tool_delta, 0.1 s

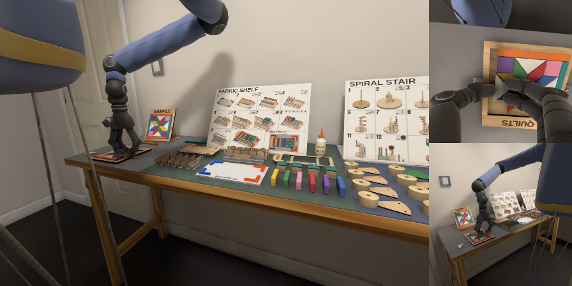R -389 237 790, 0 100 0, -91 0 41, 13, tips 0 -20 159, 15 16 160, -15 16 160. Camera 254, -1 26 97, 100 5 0

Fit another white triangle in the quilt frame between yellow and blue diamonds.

R501502501500500500487t500505497i500497498m500496498
